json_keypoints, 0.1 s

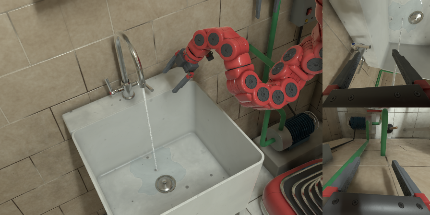R 592 53 448, 0 0 -100, 0 100 0, 80. L 402 606 438, 30 49 -82, -94 1 -34, 80. Camera -538 963 1342, 66 -21 -72, -39 -92 -9
{"right": {"points": [592.2, 53.4, 568.2, 591.8, 3.3, 448.2, 591.7, 103.3, 448.2]}, "left": {"points": [366.1, 547.3, 536.5, 355.0, 606.3, 421.3, 449.1, 605.4, 455.1]}}

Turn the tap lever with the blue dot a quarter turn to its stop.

{"right": {"points": [591.8, 53.0, 567.5, 591.6, 2.9, 447.6, 591.6, 102.9, 447.4]}, "left": {"points": [362.2, 541.1, 541.3, 350.7, 599.6, 425.8, 444.9, 598.8, 459.2]}}
